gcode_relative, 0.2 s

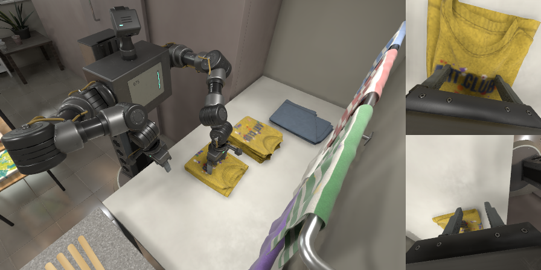R 412 -250 953, 8 20 -98, -99 15 -6, 50. L 558 -58 851, 0 0 -100, -10 -100 0, 100. Base. Camera 788 -611 1649, -34 61 -72, 85 53 4

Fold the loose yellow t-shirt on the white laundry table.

T1 G91 G1 X2.3 Y5.1 Z-4.7
T2 G91 G1 X0.2 Y2.0 Z17.8 A0.2 B-0.3 C4.0 S96.4
